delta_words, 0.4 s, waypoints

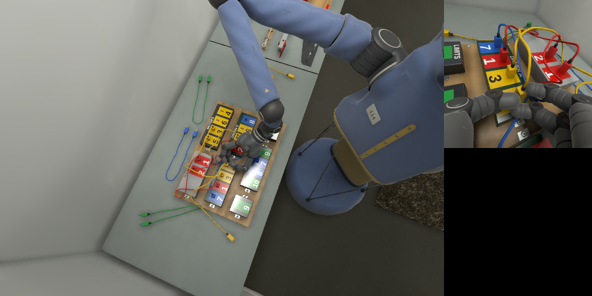R -28 1094 294, -66 61 -44, -65 -18 73, 0, tips 0 -9 154, 15 20 164, -15 0 154. Base. Camera 2005, -5 95 32, 100 5 0

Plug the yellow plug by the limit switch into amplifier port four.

R down 1 tipaway 0t500512493i500475486m500494497 B500500500
